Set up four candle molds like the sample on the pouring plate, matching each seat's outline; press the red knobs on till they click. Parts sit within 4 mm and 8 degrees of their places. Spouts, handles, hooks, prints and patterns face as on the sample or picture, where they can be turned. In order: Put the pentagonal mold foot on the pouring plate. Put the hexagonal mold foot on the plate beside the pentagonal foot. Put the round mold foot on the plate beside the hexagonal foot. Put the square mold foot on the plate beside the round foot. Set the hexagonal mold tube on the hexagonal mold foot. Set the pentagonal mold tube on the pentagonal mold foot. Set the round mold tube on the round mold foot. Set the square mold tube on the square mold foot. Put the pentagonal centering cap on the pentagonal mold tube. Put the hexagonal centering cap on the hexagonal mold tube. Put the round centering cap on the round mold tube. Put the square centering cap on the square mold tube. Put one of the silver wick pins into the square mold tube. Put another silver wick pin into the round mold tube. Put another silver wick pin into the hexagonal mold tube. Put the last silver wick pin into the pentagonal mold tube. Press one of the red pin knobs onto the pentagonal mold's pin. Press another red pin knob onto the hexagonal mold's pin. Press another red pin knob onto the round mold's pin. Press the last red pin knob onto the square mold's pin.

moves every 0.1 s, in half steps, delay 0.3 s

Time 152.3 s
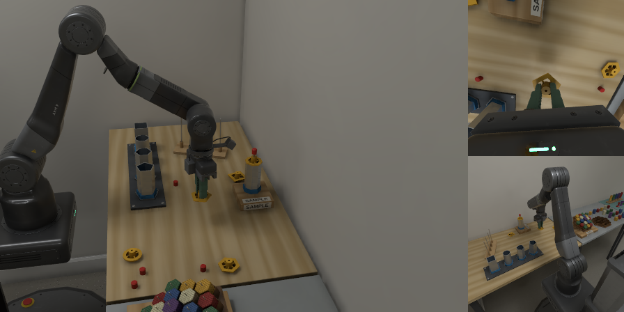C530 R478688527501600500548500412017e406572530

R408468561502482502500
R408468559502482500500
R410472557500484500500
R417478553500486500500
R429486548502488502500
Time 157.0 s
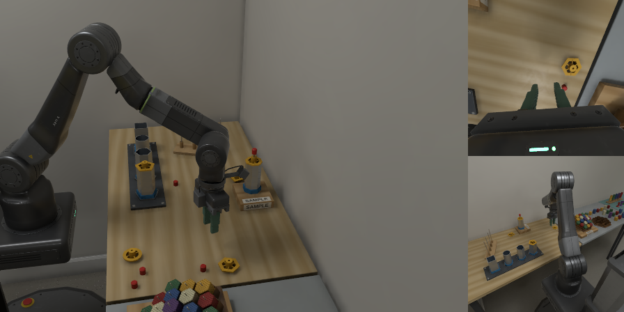C530 R495696487500600501548501412032e424583512

R524532473500502500500
R509526488500502500500
R500518498
R498506502
hold
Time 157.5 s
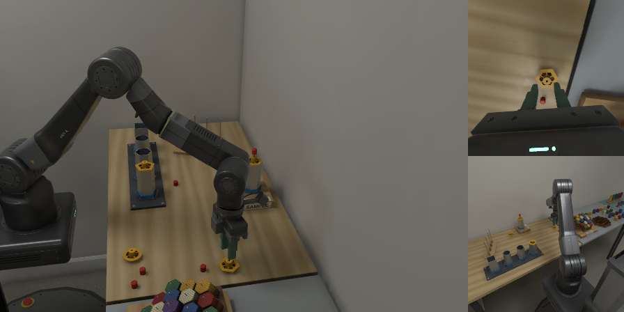C530 R504705477500600501544501410032e434593506

hold
R498502502
R500512502
R502524502
R502528502
R498526502498500500479
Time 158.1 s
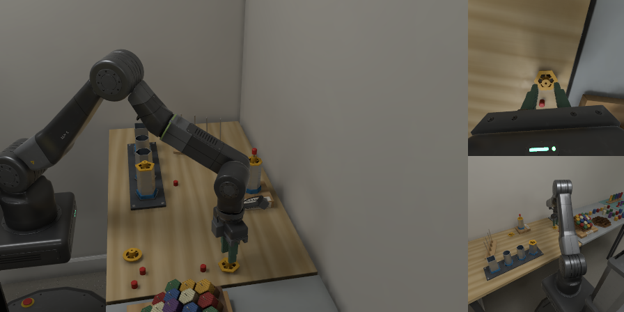C530 R504706477500600501544501410032e435594506

R496516502
R498506502
hold
hold
hold
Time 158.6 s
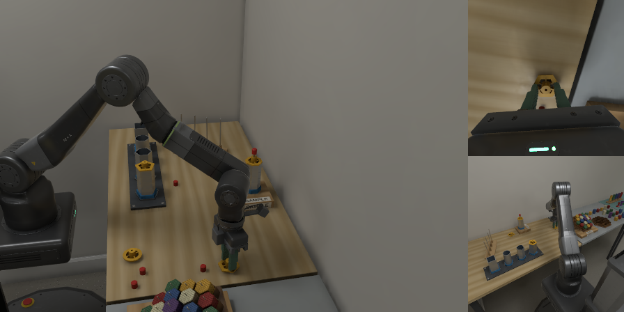C530 R505713477500600500544500410032e438597506

hold
R498496502
R498482502500500498490
R496462504
R491434510
R487414517500498500500
R478408529
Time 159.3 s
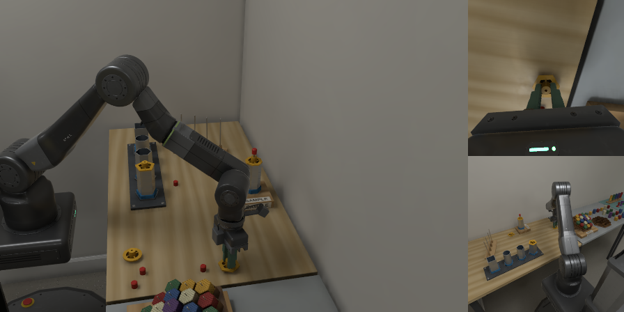C530 R505711477501600500544500410018e436595507

R470412540500496502500
R461422556500494502500
R452432565500492500500
R443444575502492500500
R439456581502492500500
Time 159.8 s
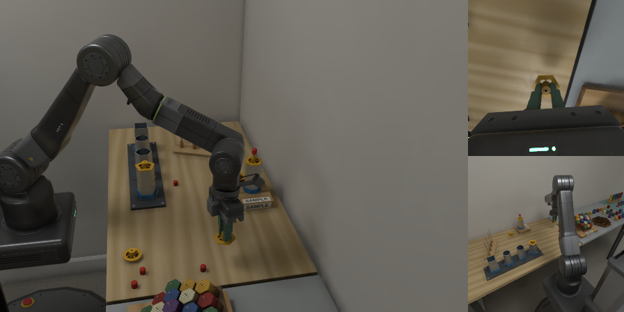C530 R500689484500600500546500411017e422582512

R437468586500492500500
R435476588500492500500
R432482590500490502500
R432488590500490502500
R432492590502492500500
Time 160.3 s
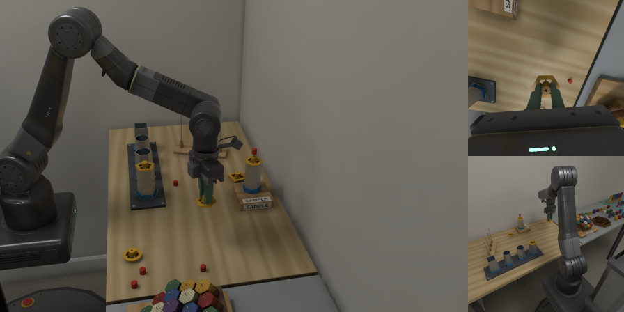C530 R484677505501600500552499415017e404570522

R433494588502492500500
R433494588500490500500
R434496590500490500500
R434496590502490500500
R433496588502492502500
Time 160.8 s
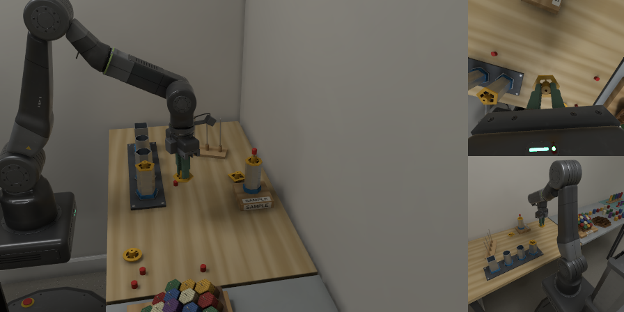C530 R467675529500600500559499420017e387565529

R433496588502492502500
R434498590500490500500
R434500590500490500500
R435504588502492500500
R441508581502492502500
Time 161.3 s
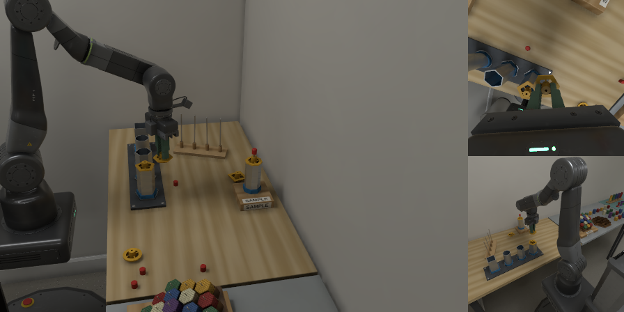C530 R449674553500600500566499425017e375562532

R450512569502492502500
R465518550
R478522529502498500500
R491520512
R498514504
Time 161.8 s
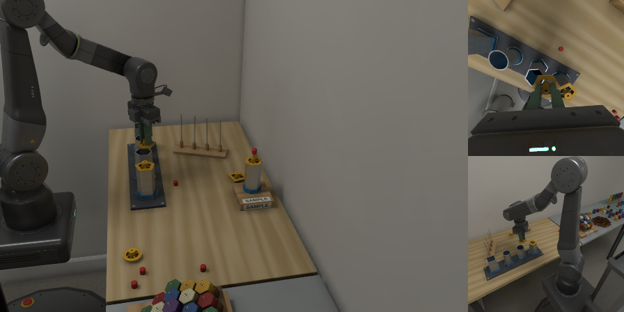C530 R433676574500600500572500430017e371562535

R500506500500500500500
hold
hold
hold
R500504498
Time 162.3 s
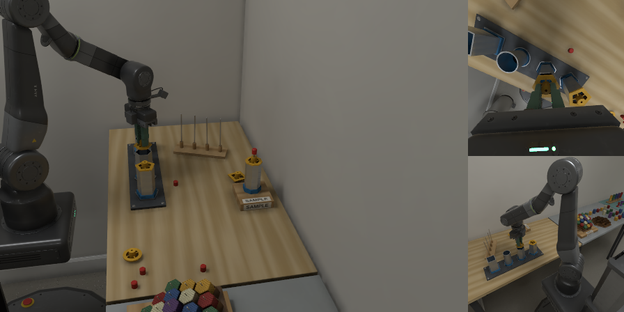C530 R432680577500600500572500431017e372562537

R500512498500498500500
R500520498
R500524500
R500520500
R500514498500500500511
hold
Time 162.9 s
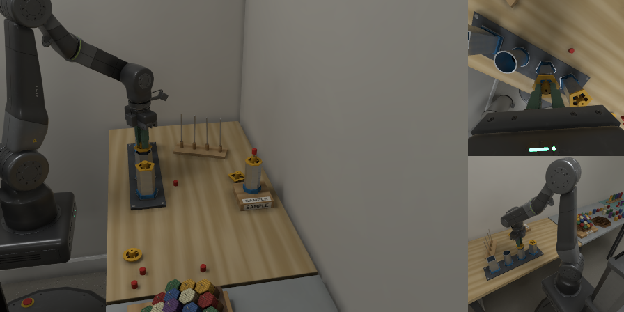C530 R432683577500600500573500431017e374563539

hold
R498498500
hold
hold
hold
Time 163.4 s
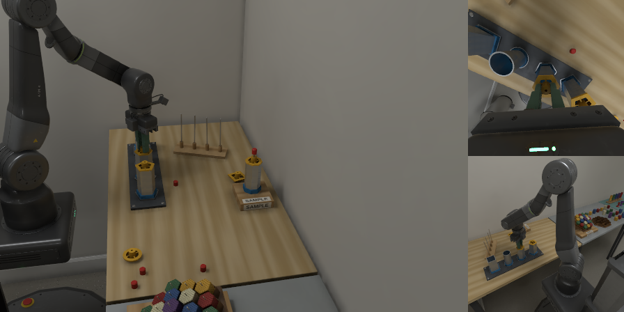C530 R432685577500600500573500431027e375563540

hold
R500496498500500500504
R500484498
R500472496
R501466488
R502466474
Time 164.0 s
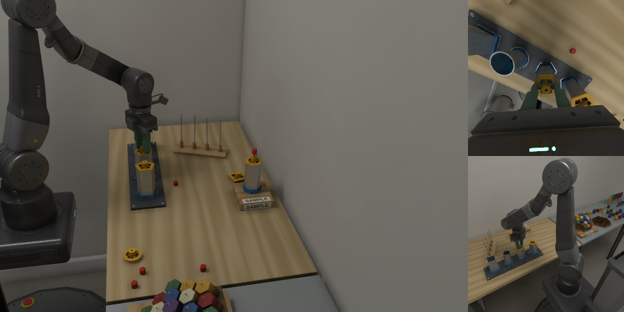C530 R432684577500600500573500431032e375563540

R503472448
R505482422
R506490402
R508494394
R506498392
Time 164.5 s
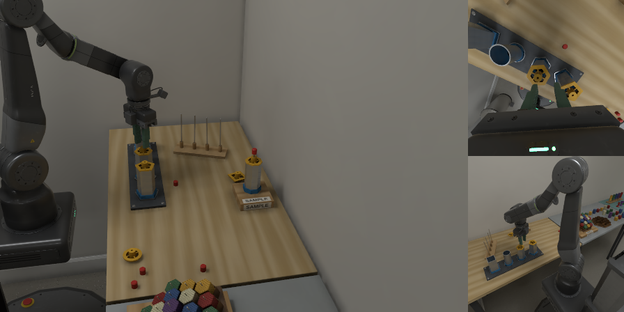C530 R433677567500600500573500431032e369561531

R506500392
R508502392
R508504392
R508506394
R508508394
